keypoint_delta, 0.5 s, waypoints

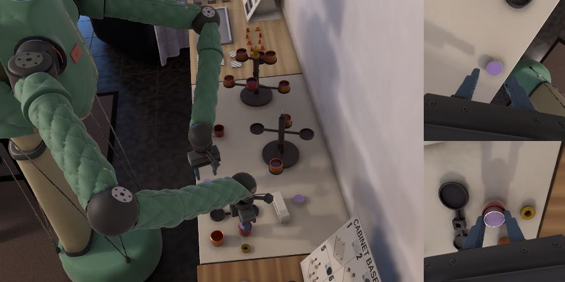R 6 1349 898, 0 100 0, 28 0 -96, 35. L -127 1331 1114, 0 100 0, -95 0 -31, 54. Base. Camera 1397, -6 72 69, 100 8 0

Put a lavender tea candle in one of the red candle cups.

R500500499493500530509501472 L499523500500499502500499502 B500500500
